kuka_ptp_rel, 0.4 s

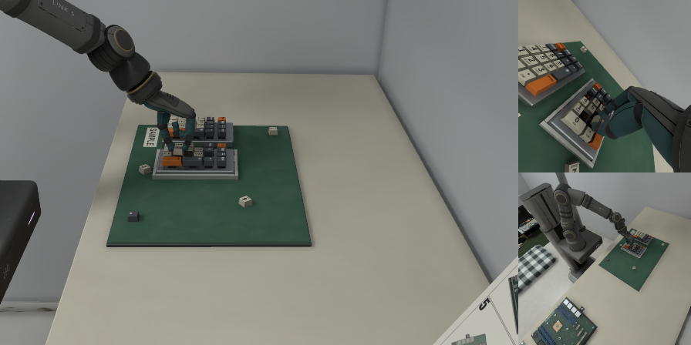R joints -40 5 -7 122 -44 28 69, 436 194 55, 0 0 -100, 100 1 0, 4, tips 13 27 105, 13 52 106, 6 37 55. Torso joints 425. Base. Camera 520 -911 607, 5 87 -48, 100 -4 3

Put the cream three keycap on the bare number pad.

PTP_REL {A1 -0.34, A2 0.76, A3 -0.11, A4 0.16, A5 -1.42, A6 -0.25, A7 2.21}
GRIP(0.0)
